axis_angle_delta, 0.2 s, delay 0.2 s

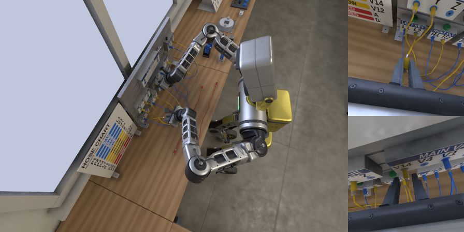R 572 -157 221, 62 -18 -76, -28 -96 -1, 27. L 485 62 203, 62 -16 -77, -26 -97 -1, 12. Base. Camera 329 456 1155, 11 -39 -91, -99 -14 -6

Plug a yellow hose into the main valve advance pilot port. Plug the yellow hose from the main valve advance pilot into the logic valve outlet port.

right position: -6.4 -1.9 3.7; rotation: -0.02 0.00 -1.00 16.2
left position: 0.8 -1.3 0.0; gripper: 0.0
base: 0.0 0.0 0.0
